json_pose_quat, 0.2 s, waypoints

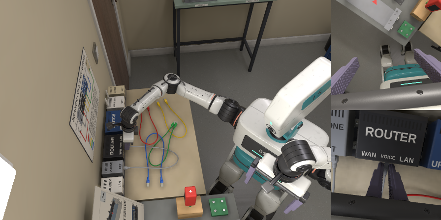R 459 -538 951, 14 -13 -98, -67 -75 0, 12. L 359 93 1260, 0 0 -100, 0 -100 0, 128. Base. Camera 764 76 2075, -42 -44 -79, -69 73 -4
{"right": {"position": [0.459, -0.538, 0.951], "rotation": [0.035, 0.930, -0.355, 0.091], "gripper": 0.012}, "left": {"position": [0.359, 0.093, 1.260], "rotation": [0.002, 1.000, 0.000, 0.001], "gripper": 0.128}, "base": [0.000, 0.000, 0.000]}

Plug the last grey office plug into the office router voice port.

{"right": {"position": [0.466, -0.545, 0.951], "rotation": [0.032, 0.929, -0.357, 0.087], "gripper": 0.000}, "left": {"position": [0.361, 0.090, 1.260], "rotation": [0.000, 1.000, 0.000, 0.000]}}
